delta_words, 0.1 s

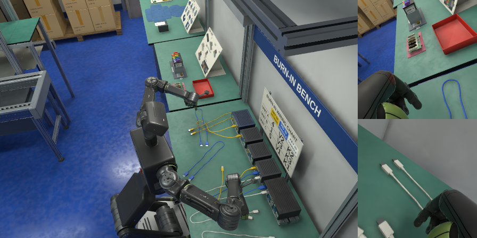R 233 1443 690, 9 100 1, 17 -1 -99, 15, tips 15 26 124, 15 68 125, 7 43 74, -10 40 66, -22 39 59. L 4 1326 1445, 15 99 7, 37 1 -93, 11, tips 15 -28 125, 15 -66 125, 6 -43 74, -10 -40 66, -21 -39 60. Base. Camera 1498, -6 70 71, 100 8 0

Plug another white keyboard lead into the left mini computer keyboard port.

R right 13 down 9 away 1 cw 10 tipleft 2 close 1t500500500i500500500m500500500r500500500l500500499 L right 0 close 1t500500500i500500500m500500500r500500499l500500500 B500500500
